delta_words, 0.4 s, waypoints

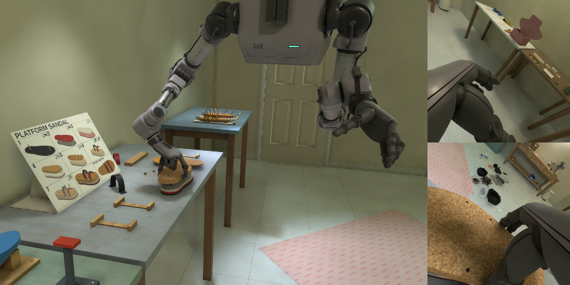R -150 461 1219, 2 100 -6, 98 -3 -22, 89, tips 13 -6 124, 25 100 125, 5 96 125, -12 41 58, -27 38 53. L 329 174 686, -65 45 -61, -74 -20 64, 96, tips 15 12 123, 26 -105 124, 5 -106 125, -16 -106 122, -40 -102 103. Base. Camera 526, 1 26 97, 100 -3 0

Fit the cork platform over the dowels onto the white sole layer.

R left 1 up 7 near 2 tipaway 4 ccw 1 tipleft 1 close 14t505553497i498470502m500470495r500501499l500501499 L up 1
